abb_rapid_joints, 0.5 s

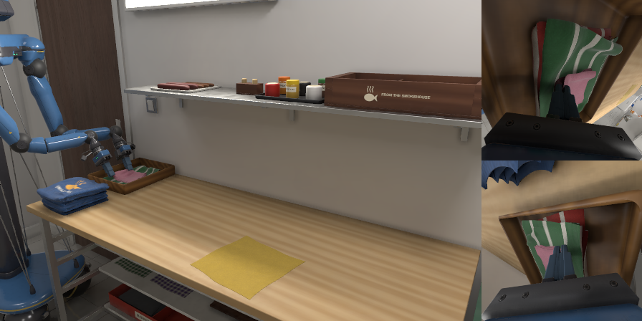R joints -47 21 71 -31 -78 -21, 534 101 51, 54 -17 -82, -77 28 -57, 2. L joints 10 7 90 26 -73 -126, 579 211 47, 47 -34 -82, 77 -30 57, 3. Torso joints 737. Base. Camera 1645 -1618 724, -22 93 -30, 97 23 -2
T_ROB_R: MoveAbsJ [-46.7,21.4,71.3,-31.3,-77.8,-21.0], vmax, fine, tool0;
T_ROB_R: g_MoveTo 1.9;
T_ROB_L: MoveAbsJ [10.2,6.9,90.4,25.9,-72.9,-126.5], vmax, fine, tool0;
T_ROB_L: g_MoveTo 3.1;
Set_torso [737.3];
Set_base [0.0,0.0,0.0];

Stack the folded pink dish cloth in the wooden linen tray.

T_ROB_R: MoveAbsJ [-47.0,21.2,71.3,-31.4,-77.9,-20.7], vmax, fine, tool0;
T_ROB_R: g_MoveTo 16.9;
T_ROB_L: MoveAbsJ [10.4,6.5,90.6,26.0,-72.8,-126.7], vmax, fine, tool0;
T_ROB_L: g_MoveTo 18.1;
